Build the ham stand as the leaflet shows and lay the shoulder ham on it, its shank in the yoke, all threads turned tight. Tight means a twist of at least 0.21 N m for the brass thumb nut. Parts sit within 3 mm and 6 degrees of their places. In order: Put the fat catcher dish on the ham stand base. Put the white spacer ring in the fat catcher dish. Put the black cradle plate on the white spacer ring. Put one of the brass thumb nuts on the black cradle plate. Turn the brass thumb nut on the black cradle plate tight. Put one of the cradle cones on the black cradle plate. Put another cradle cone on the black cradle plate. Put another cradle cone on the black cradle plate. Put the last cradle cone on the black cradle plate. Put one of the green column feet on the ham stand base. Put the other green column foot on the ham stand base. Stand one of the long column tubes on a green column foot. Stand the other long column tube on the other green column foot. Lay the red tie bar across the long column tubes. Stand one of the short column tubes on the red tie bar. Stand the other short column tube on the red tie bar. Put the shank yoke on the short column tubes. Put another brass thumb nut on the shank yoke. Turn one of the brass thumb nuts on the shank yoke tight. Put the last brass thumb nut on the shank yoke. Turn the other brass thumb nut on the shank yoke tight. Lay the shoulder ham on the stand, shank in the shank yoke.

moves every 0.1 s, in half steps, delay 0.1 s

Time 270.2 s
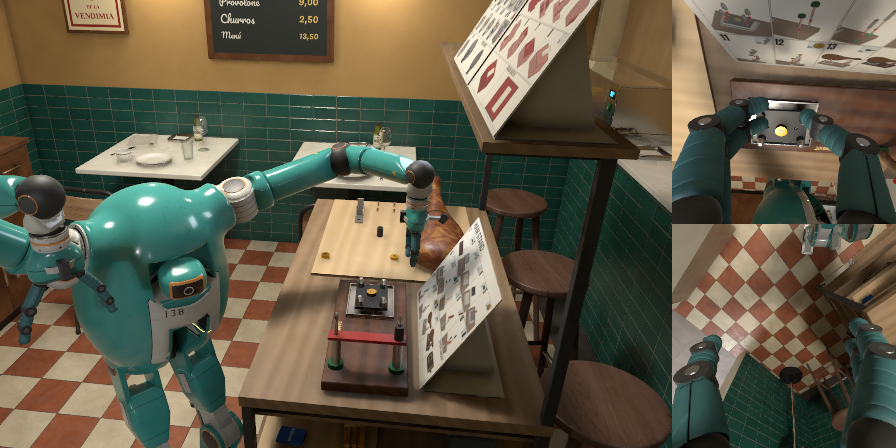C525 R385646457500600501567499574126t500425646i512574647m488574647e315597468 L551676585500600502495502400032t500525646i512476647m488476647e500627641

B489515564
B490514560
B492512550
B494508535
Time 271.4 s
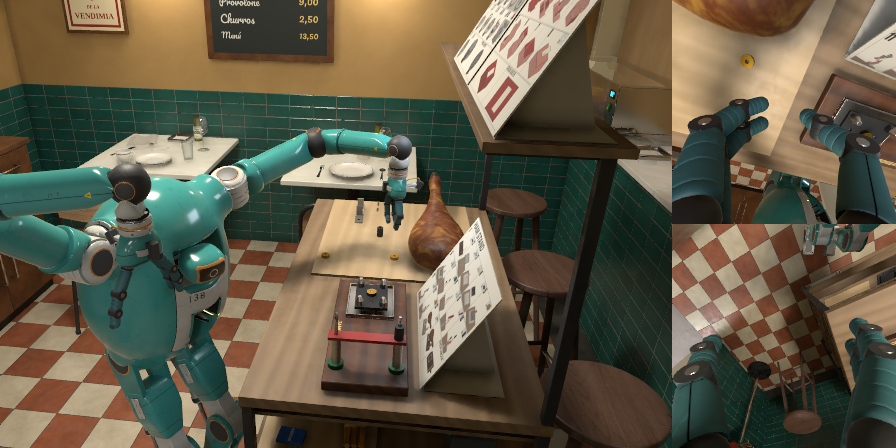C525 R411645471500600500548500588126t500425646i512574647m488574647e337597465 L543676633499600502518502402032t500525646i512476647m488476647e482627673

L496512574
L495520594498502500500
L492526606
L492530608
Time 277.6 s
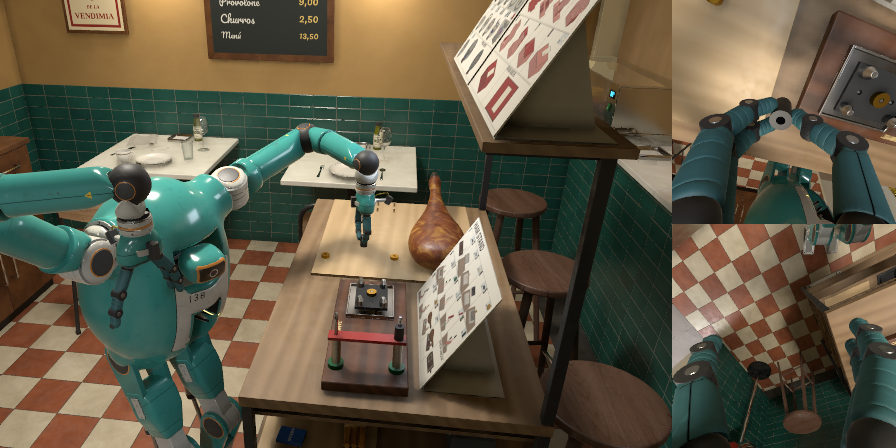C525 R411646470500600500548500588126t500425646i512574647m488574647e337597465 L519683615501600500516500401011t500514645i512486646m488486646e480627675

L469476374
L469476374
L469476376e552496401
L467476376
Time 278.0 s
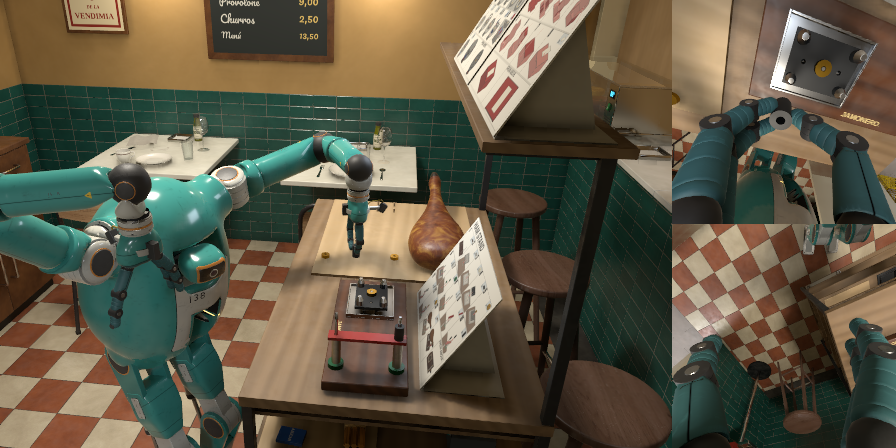C525 R411645470500600500548500588126t500425646i512574647m488574647e337597465 L513678588500600500516500401011t500514645i512486646m488486646e493628656

L469476376
L469480376500498500500
L469478376
L469478376
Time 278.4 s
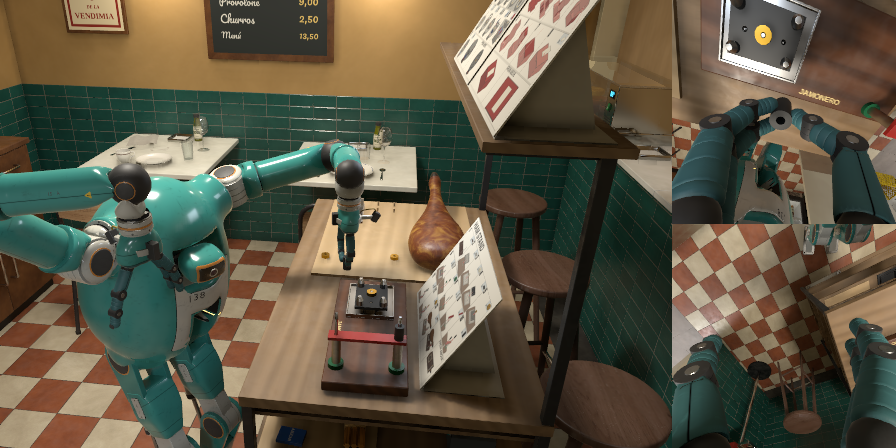C525 R411645470500600500548500588126t500425646i512574647m488574647e337597465 L506673561500600500517500401011t500514645i512486646m488486646e500626630

L469476376
L467476376
L467478376
L469484380
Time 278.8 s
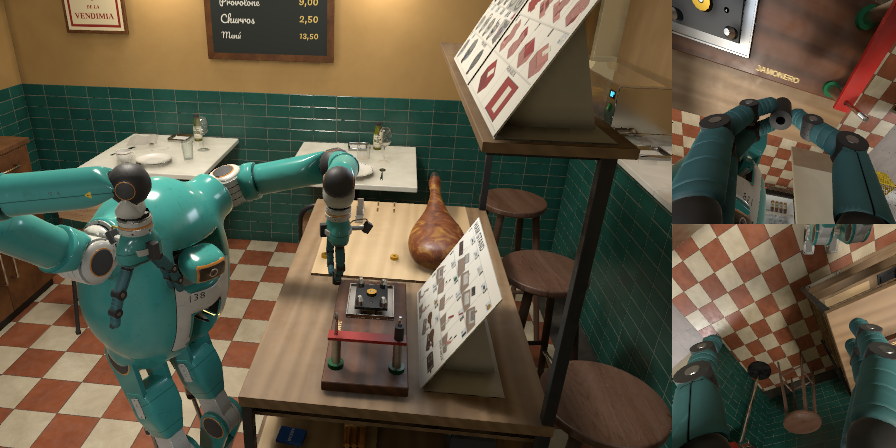C525 R411645470500600500548500588126t500425646i512574647m488574647e337597465 L500668534500600500517500401011t500514645i512486646m488486646e497624603

L472490388
L479504415
L487514443
L496512472
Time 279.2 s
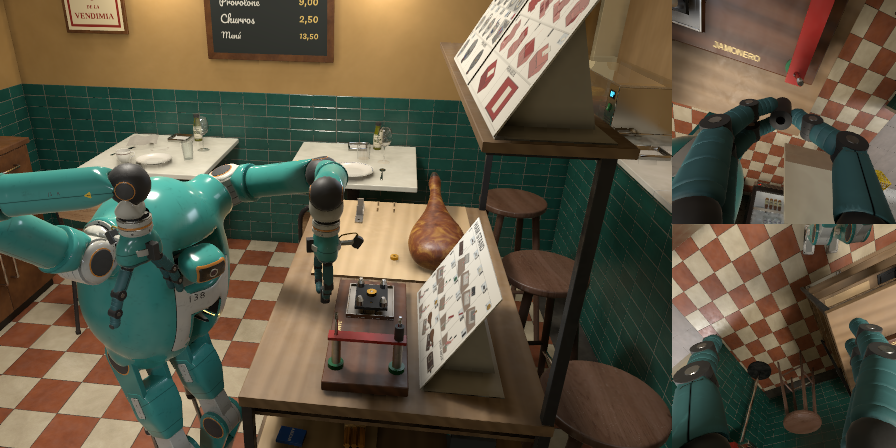C525 R411646470500600500548500588126t500425646i512574647m488574647e337597465 L494667513500600500517500401011t500514645i512486646m488486646e489624584

hold
hold
hold
L516502501502500500500t500492497i500509497m500508497
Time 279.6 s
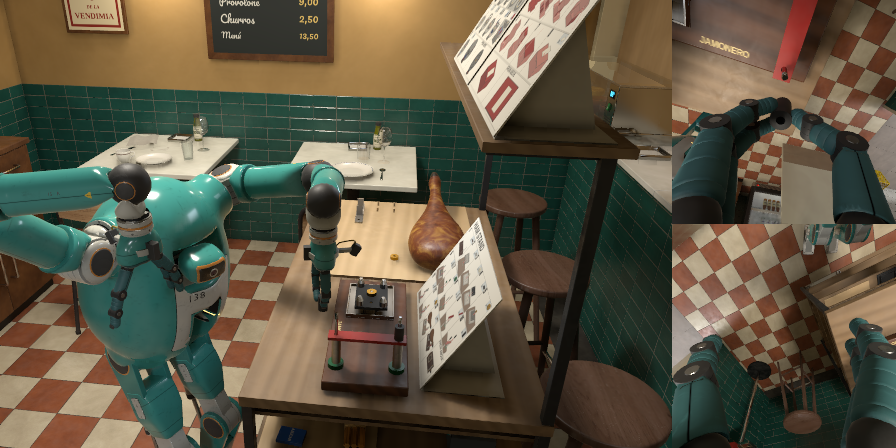C525 R411645471500600500548500588126t500425646i512574647m488574647e337597465 L494668511500600500517500401011t500514645i512486646m488486646e488624583

L532506502506500500500
L538506502506500500500
L532506502506500500500
L518506501
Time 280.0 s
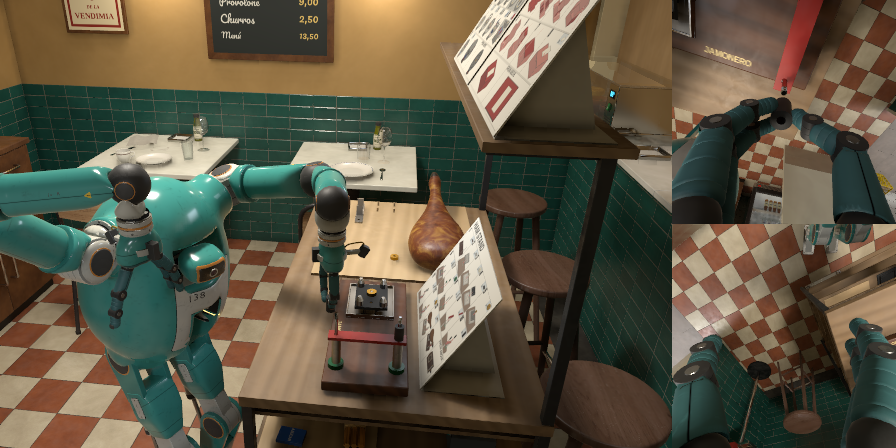C525 R411646470500600500548500588126t500425646i512574647m488574647e337597465 L501669511500600503517503402011t500514645i512486646m488486646e487625580

L506508500
L500512500
L500516500
L500524500
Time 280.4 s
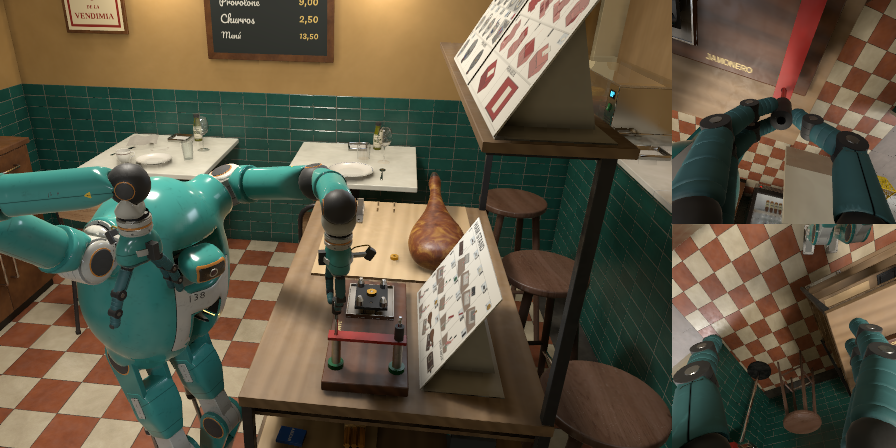C525 R411645470500600500548500588126t500425646i512574647m488574647e337597465 L502671511500600504517504402011t500514645i512486646m488486646e487626580

L500530500
L500534500
L500536500
L500536500
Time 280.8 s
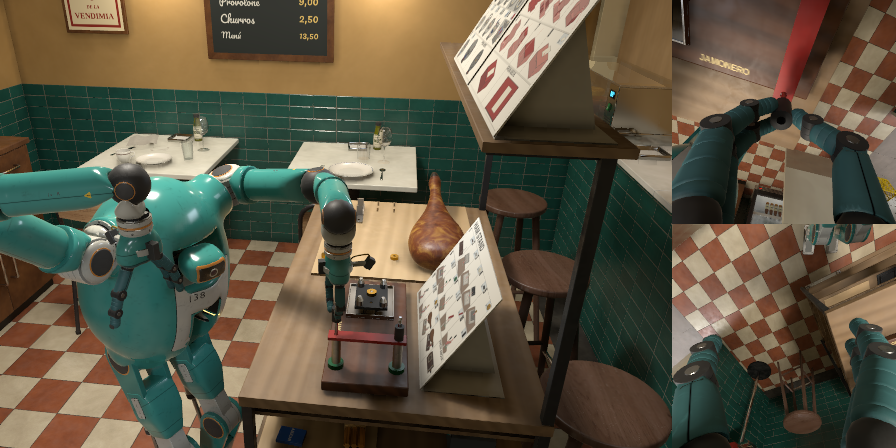C525 R411645470500600500548500588126t500425646i512574647m488574647e337597465 L502678511500600504517504402011t500514645i512486646m488486646e489630581

L500536500
L500530500
L500522500
L500512500
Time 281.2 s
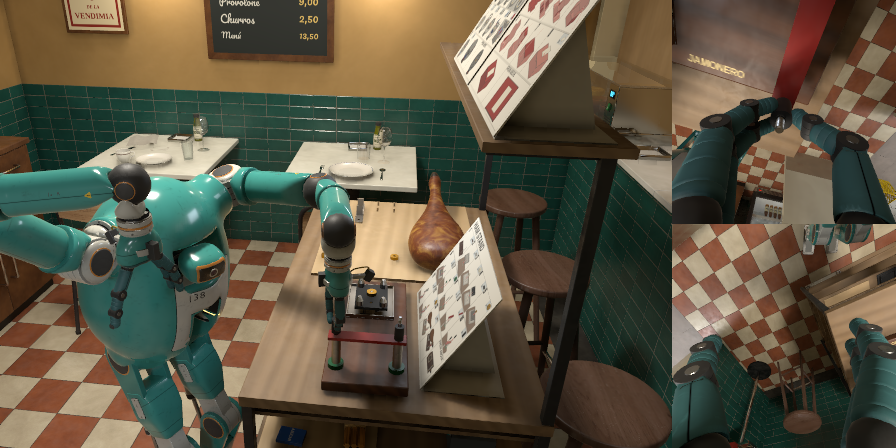C525 R411645470500600500548500588126t500425646i512574647m488574647e337597465 L502684511500600504517504402011t500514645i512486646m488486646e490633581

hold
L500500500
hold
Lt500494498i500507498m500505498
Lt500498499i500502499m500502499
Lt500501500i500499500m500499500
Lt500502500i500498500m500498500
Lt500503500i500497500m500497500
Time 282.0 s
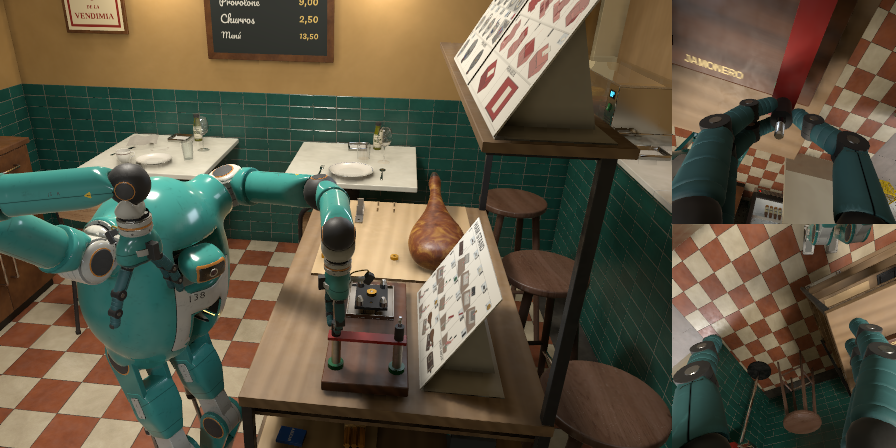C525 R411645470500600500548500588126t500425646i512574647m488574647e337597465 L502685511500600504517504402014t500516645i512485647m488485646e490633581

Lt500504500i500496500m500496500
Lt500507500i500492500m500492500
Lt500506500
Lt500505500
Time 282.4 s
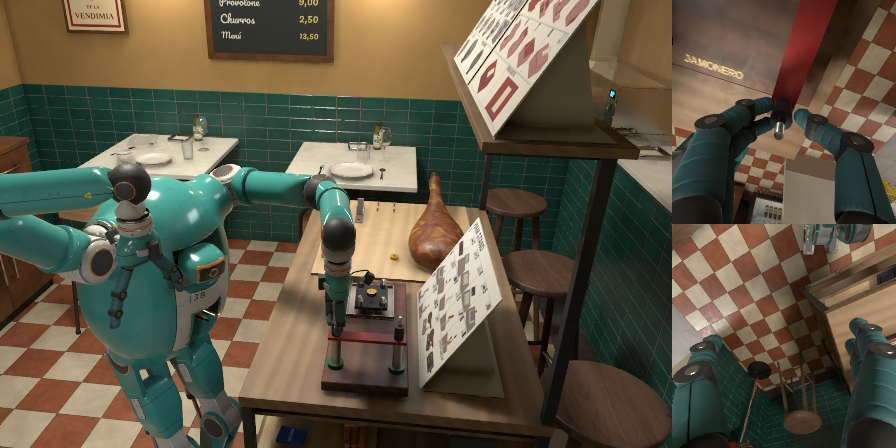C525 R411645470500600500548500588126t500425646i512574647m488574647e337597465 L502685511500600504517504402025t500521645i512479647m488480646e490633581

hold
L500498500
L500484500
L500466498
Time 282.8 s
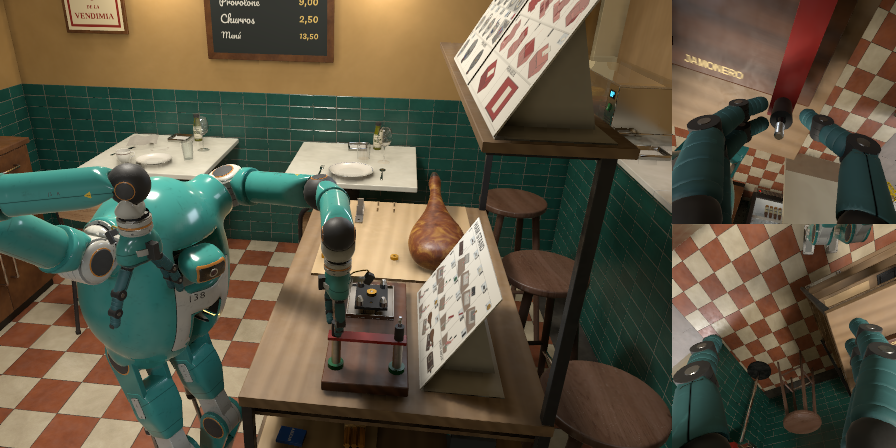C525 R411645470500600500548500588126t500425646i512574647m488574647e337597465 L502685511500600504517504402032t500525645i512476647m488476646e490633581

L500450498
L500444498
L500450498
L498462498
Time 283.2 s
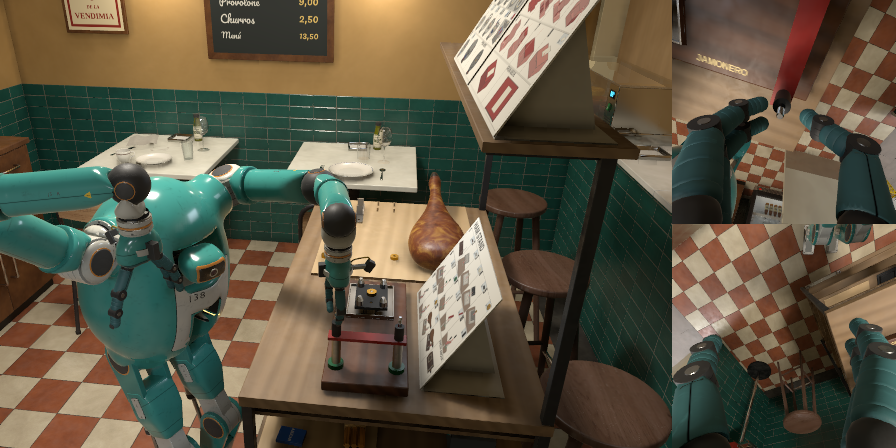C525 R411645470500600500548500588126t500425646i512574647m488574647e337597465 L502674511500600504517504402032t500525645i512476647m488476646e487627580

L500482498
L500494498
L500500500
hold
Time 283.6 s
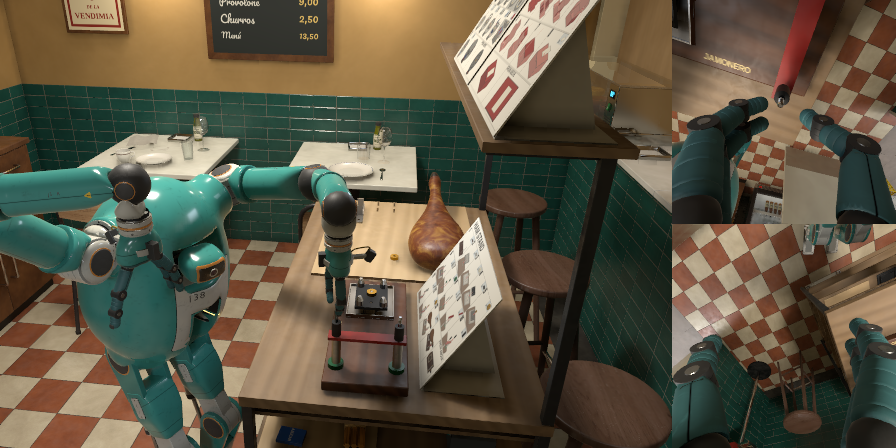C525 R411645470500600500548500588126t500425646i512574647m488574647e337597465 L502671511500600504517504402032t500525645i512476647m488476646e487626579

hold
hold
L507492524500502500500t500509500i500491500m500491500
L513484553500504500500t500518500i500483500m500482500
L523484585500506500500t500524500i500476500m500475500
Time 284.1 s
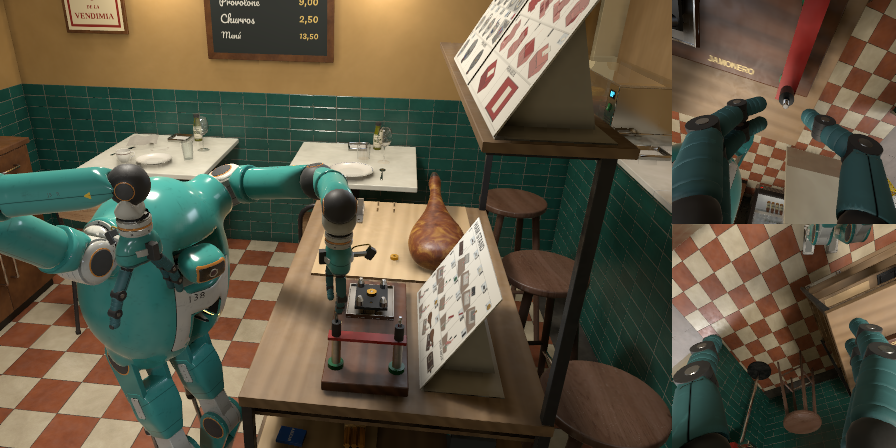C525 R411646470500600500548500588126t500425646i512574647m488574647e337597465 L503669516500600504516504401047t500533645i512469647m488469646e490625585

L528490610500508500500t500522500i500477500m500477500
L531502622498508502500e543498627
L533512626498508502500
L533518628500510502500
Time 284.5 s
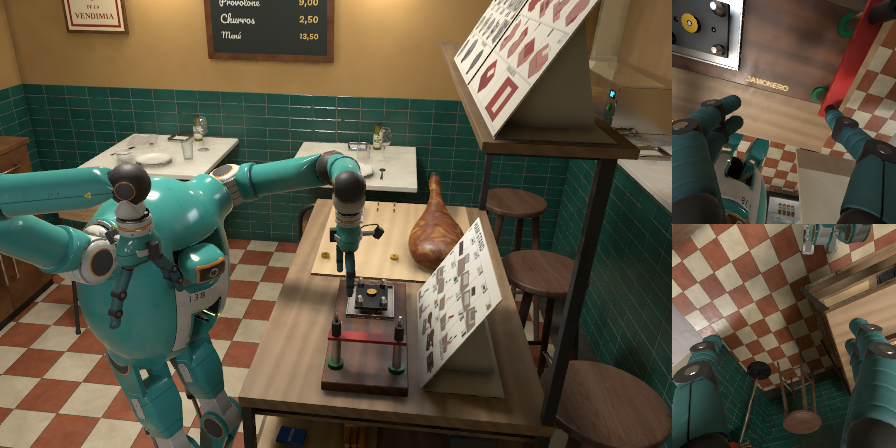C525 R411646470500600501548500588126t500425646i512574647m488574647e337597465 L509669541500600503510503401090t500554645i512447647m488447646e499625611

L531518624500510502500
L531520624500510502500
L531522624500508500500
L533524624500508500500
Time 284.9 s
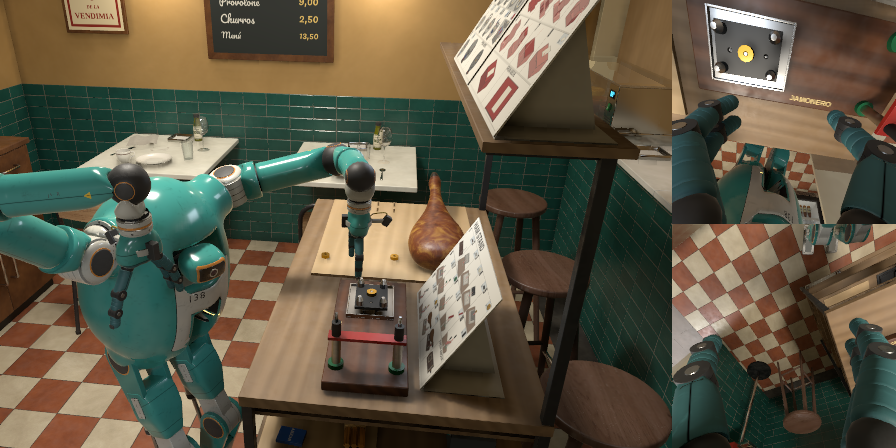C525 R411645470500600501548499588126t500425646i512574647m488574647e337597465 L516673568500600502503502400091t500555645i512446647m488446646e499628638

L533528624500508502500
L530532618500510502500e465502598
L528532610500508500500
L521528585500506500500
